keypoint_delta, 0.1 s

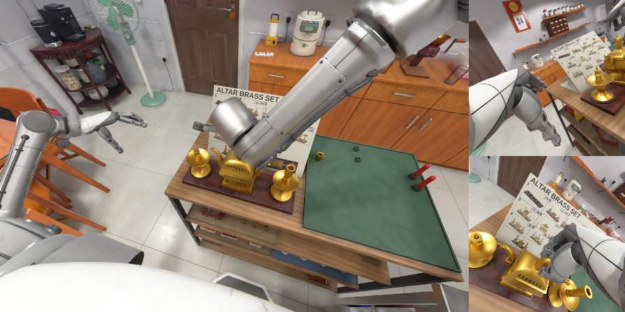R 19 443 387, -1 100 0, 35 1 94, 21, tips 15 31 134, 26 68 136, 7 69 135, -11 46 60. L -372 475 474, 44 89 12, -55 37 -75, 104, tips 9 10 133, 25 -112 135, 6 -113 135, -11 -113 131. Base. Camera 652, 0 78 63, 100 0 0

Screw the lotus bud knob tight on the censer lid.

R498500499503500518506500484t501516496i499493498m500492497r500499501 L500500500 B500500500
